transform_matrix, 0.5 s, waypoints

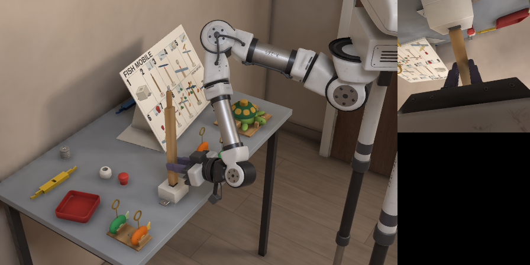R 698 22 119, 82 -51 -26, 53 85 0, 23. Base. Camera 576 1201 1040, 4 -82 -57, -100 -4 0
matrix: -0.223 0.529 0.818 0.698 0.137 0.848 -0.511 0.022 -0.965 -0.002 -0.262 0.119; gripper: 0.023
base: 0.000 0.000 0.000

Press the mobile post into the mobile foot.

matrix: -0.216 0.529 0.821 0.698 0.142 0.849 -0.509 0.021 -0.966 0.007 -0.258 0.110; gripper: 0.000
